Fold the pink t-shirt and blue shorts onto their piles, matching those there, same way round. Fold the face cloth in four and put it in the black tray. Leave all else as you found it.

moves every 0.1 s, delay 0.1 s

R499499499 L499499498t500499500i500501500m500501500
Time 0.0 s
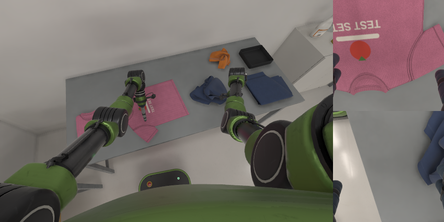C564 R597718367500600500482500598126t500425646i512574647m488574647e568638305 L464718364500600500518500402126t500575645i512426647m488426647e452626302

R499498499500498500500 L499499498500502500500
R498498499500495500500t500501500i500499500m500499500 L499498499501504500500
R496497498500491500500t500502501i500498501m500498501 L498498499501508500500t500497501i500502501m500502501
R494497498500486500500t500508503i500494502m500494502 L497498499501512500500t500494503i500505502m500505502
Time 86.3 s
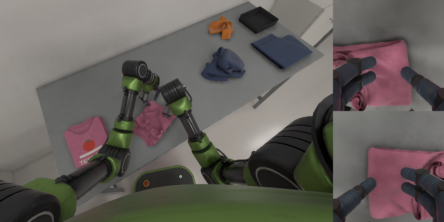C564 R504674337483598489460483410033t500474646i512525646m488525647e549654262 L481674353495598481575516564033t500526645i512475646m488476646e452646273

R502513501 L501513501
R503517502 L501516502500501500500
R503518502500499500500 L501519502
R503518502 L501518502
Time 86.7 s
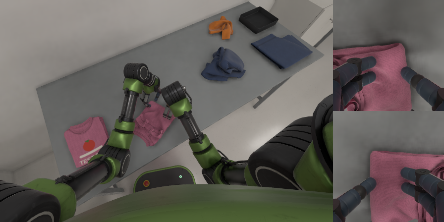C564 R505679338483598488460483410033t500474646i512525646m488525647e550654261 L482679354495598480575516564033t500526645i512475646m488476646e452646273

R503517501 L501517502
R502513500500500500500 L501513502
R501510500 L501510501
R501506500 L501506500
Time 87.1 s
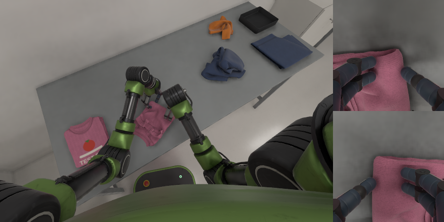C564 R506684339484598488461482410033t500474646i512525646m488525647e551654260 L482684355495598480576516563033t500526645i512475646m488476646e452647273

L500503499
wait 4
L500500499
R499501499 L500501499
hold
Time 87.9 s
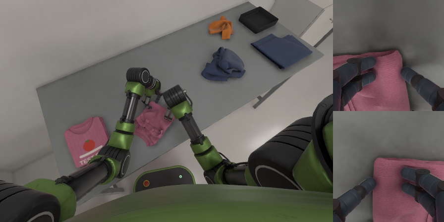C564 R506685339484598488461482410033t500474646i512525646m488525647e551654259 L482685355495598481576516563033t500526645i512475646m488476646e452647272

R499502499 L500501499
L500501499
R500501499 L500502498
R500501499
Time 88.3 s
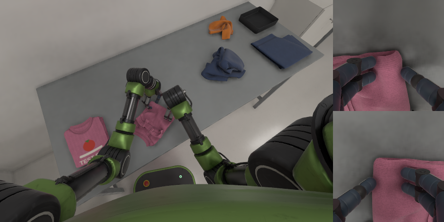C564 R506686339484598488461482410033t500474646i512525646m488525647e551654259 L482686355495598481576516563033t500526645i512475646m488476646e452647272

Li500501500
R500501498 L500501499
R500501498
L499502499m500499500
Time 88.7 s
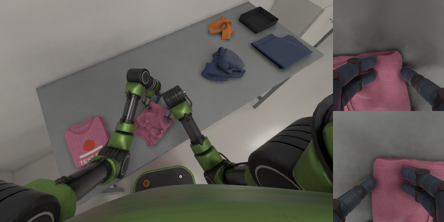C564 R506686339484598488461482410033t500474646i512525646m488525647e551654259 L482686354495598481576516563033t500526645i512475646m488476646e452647272

R499501499
hold
R499501499i500500501 L500501499
Rt500503499i500499500m500498499 L500502498t500497499i500502500m500502500
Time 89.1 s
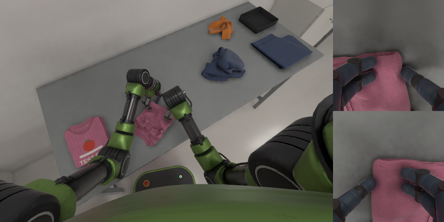C564 R506686339484598488461482410033t500474646i512525646m488525647e551654259 L482687354495598481576516563033t500526645i512475646m488476646e452647272

R499501498t500508498i500495499m500494499 L499502497t500490497i500507498m500507498
R499501497t500516495i500489497m500488497 L498501497t500482494i500514496m500514496
R499501496t500522491i500483494m500482494 L497500497t500475489i500520493m500520493
R499501496t500523489i500480493m500480493 L497500497t500479490i500519494m500518494
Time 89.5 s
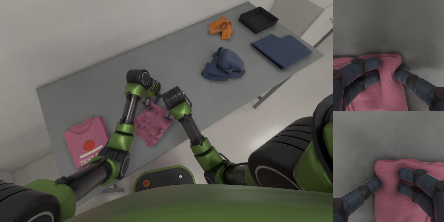C564 R506687338484598488461482410016t500485643i512519645m488517645e551654259 L482687354495598481576516563013t500513642i512483644m488484644e452647271

R499501496t500514494i500486496m500487496 L498501497t500486494m500513496
R499500497t500510496 L498501497t500488495
R499500496t500509497i500491497m500491497 L498501497t500488495i500512496
R499501496t500513495i500488496m500488496 L497501497t500484493i500514495m500515495
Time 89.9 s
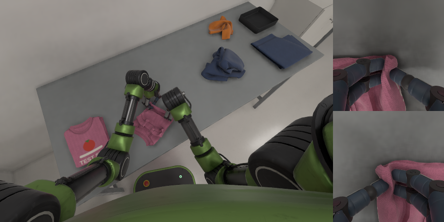C564 R505687337483598488461482410002t500492640i512511644m488511644e552654258 L481687353495598481576516563005t500509640i512488644m488488644e451647271

R499502496 L497501497i500515494m500515494
R499501496t500516492i500486495m500485494 L497501497t500483492m500516494
R499501495t500517491i500485494m500484493 L497502497i500516493m500516493
Rt500518491 L497502497t500482491
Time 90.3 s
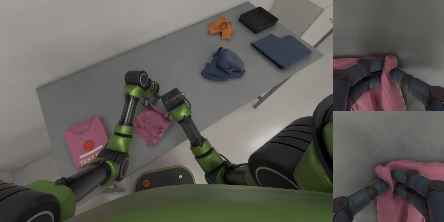C564 R505687337483598488461483410001t500492641i512511644m488510644e552654258 L480687353495598481576516563004t500509641i512488644m488488644e451648270

R499502496m500484493 L497501497
Ri500485494
Rt500518490i500484493m500483492 L498502498
hold
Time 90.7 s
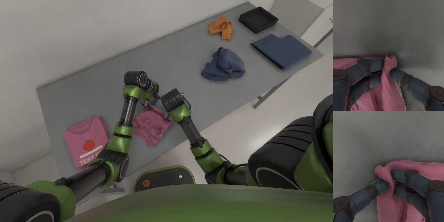C564 R504687336483598488461483410001t500493641i512510644m488511645e552654258 L480687352495598481576516564004t500509641i512488644m488488644e451648269

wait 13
R500499497 L499499498
R499495497500500499500 L499495498
R499490496501500499500 L498489497501500500500
R498485496503500498500 L498484496502500499500
R498481495504500497500 L498479495503499498500m500517493
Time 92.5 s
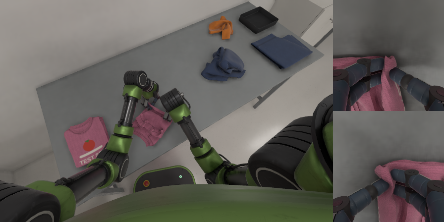C564 R504685335484598488461483410000t500493641i512510644m488510644e552654258 L480686352495598481576516564004t500509641i512488644m488488645e451648269

R497478494504501497500 L499476495504499497500
R496477494505501496500 L498475495506500497500
R496477493506501496500 L497476494506500496500
R496478493507500495500 L496478493507500496500
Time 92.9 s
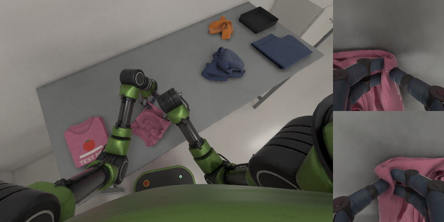C564 R503677334488599494459490409000t500493641i512510644m488510644e551654258 L479677350499599487576510565004t500509641i512488644m488488645e450649266

R496479493507500496500 L495480493507500495500
R496483493506500496500 L496483494506500496500
R497487495504500497500 L497487495504500497500i500516493
R498493496 L498492497503500498500
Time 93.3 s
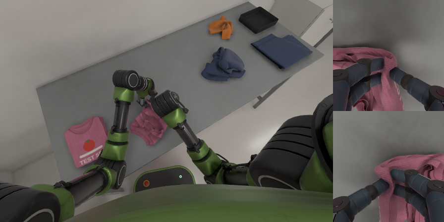C564 R502671332493600502459499409000t500493641i512510644m488510644e551654258 L478671348504600494576501565004t500509641i512488644m488488645e448650262

R500496498501500499500
Li500516493
hold
R500500499 Lt500481490
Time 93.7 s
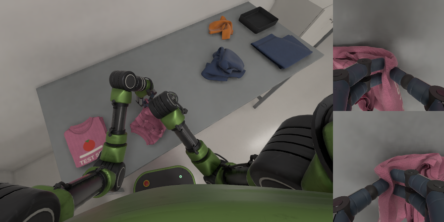C564 R502670331494600504459501409000t500493641i512510644m488510644e551654258 L478669348505600496576498565004t500509641i512489644m488488645e448651262

hold
R500498499 L500498499
R500494499e500494500 L500494499e500494501
R500488499e500488500 L500488499e500487501
R500481499e500480500 L500481499e500480500
R501475499e500476500 L500475499e500476501
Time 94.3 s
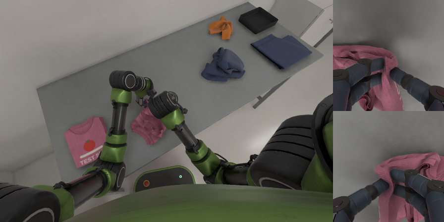C564 R501669331494600503459501409000t500493641i512510644m488510644e551654259 L478669348505600496576499565004t500509641i512489644m488488645e448651262

R501468499e498474502 L500468499e500473503
R501467499e498473502 L500467499e500473504
R500470499e498474502 L500470499e500473503
R500473499e499474501 L500473499e500474502
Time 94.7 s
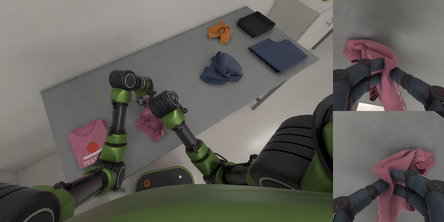C564 R502668332494600504459501409000t500493641i512510644m488510644e550654259 L478668348505600496576499565004t500509641i512489644m488488645e448650262

R500475499e500474500 L500475499e500474501
R500475499e500474500 L500474499e500474501
R500474499e500474500 L500474499e500474501
R501473499e500474500 L500473499e500474502
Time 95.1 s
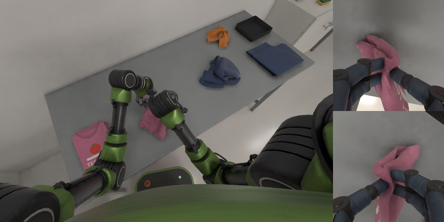C564 R501668332494600504459501409000t500493641i512510644m488510644e550654259 L478668348505600496576499565004t500509641i512489644m488488645e448650262

R501474499e500474500 L500474499e500474501
R501474499e500474500 L500473499e500474501
R500474498e500474500 L500474499e500474501
R500474498e500474500 L500474499e500474501
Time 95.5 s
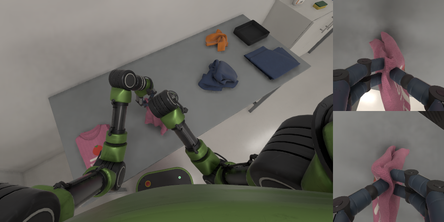C564 R502668332494600503459501409000t500493641i512510644m488510644e550653259 L478668348505600496576499565004t500509641i512489644m488488645e448649262

R500474499e500474500 L500474499e500474501
R500474499e500474500 L499474499e500474501
R500474499e500474500 L499474499e500474501
R500477499e501474499 L500477499e500474500
